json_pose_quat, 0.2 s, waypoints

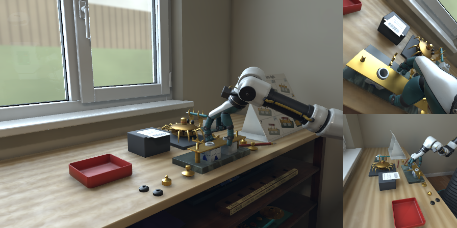R 514 -376 72, 0 0 -100, 88 -48 0, 62, tips 15 8 125, 24 85 125, 6 86 125, -10 40 66, -21 39 60. Base. Camera 384 495 317, 32 -93 -18, -95 -32 -2
{"arm": {"position": [0.514, -0.376, 0.072], "rotation": [0.001, -0.859, -0.511, 0.000], "gripper": 0.062, "thumb": [0.015, 0.008, 0.125], "index": [0.024, 0.085, 0.125], "middle": [0.006, 0.086, 0.125], "ring": [-0.010, 0.040, 0.066], "little": [-0.021, 0.039, 0.060]}, "base": [0.000, 0.000, 0.000]}

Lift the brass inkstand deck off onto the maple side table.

{"arm": {"position": [0.514, -0.377, 0.061], "rotation": [0.000, -0.859, -0.511, -0.001], "gripper": 0.063, "thumb": [0.015, 0.008, 0.124], "index": [0.024, 0.086, 0.125], "middle": [0.006, 0.086, 0.126], "ring": [-0.010, 0.040, 0.065]}}
